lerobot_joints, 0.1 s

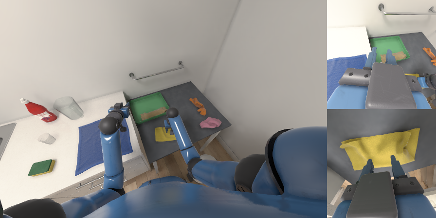R joints -11 9 99 0 -108 12, 480 -136 843, 0 0 -100, -1 -100 0, 52. L joints -9 2 137 -1 -77 1, 560 142 1107, 88 -12 -47, -14 -99 0, 30. Torso joints 693. Base. Head -10 52. Camera 104 -13 1611, 60 -11 -79, -17 -98 0
{"right_j1.pos": -11.3, "right_j2.pos": 9.1, "right_j3.pos": 98.6, "right_j4.pos": 0.0, "right_j5.pos": -107.8, "right_j6.pos": 12.0, "right_grip.pos": 55, "left_j1.pos": -9.2, "left_j2.pos": 2.4, "left_j3.pos": 136.6, "left_j4.pos": -1.1, "left_j5.pos": -76.8, "left_j6.pos": 0.7, "left_grip.pos": 32, "t1.pos": 692.6, "forward.pos": 0.0, "left.pos": 0.0, "turn_left.pos": 0.0, "pan.pos": -10.1, "tilt.pos": 52.1}

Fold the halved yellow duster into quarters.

{"right_j1.pos": -11.4, "right_j2.pos": 8.6, "right_j3.pos": 96.4, "right_j4.pos": 0.0, "right_j5.pos": -105.0, "right_j6.pos": 12.0, "right_grip.pos": 55, "left_j1.pos": -9.2, "left_j2.pos": 2.4, "left_j3.pos": 136.6, "left_j4.pos": -1.1, "left_j5.pos": -76.8, "left_j6.pos": 0.7, "left_grip.pos": 32, "t1.pos": 692.6, "forward.pos": -0.2, "left.pos": -0.1, "turn_left.pos": 0.0, "pan.pos": -10.1, "tilt.pos": 52.1}
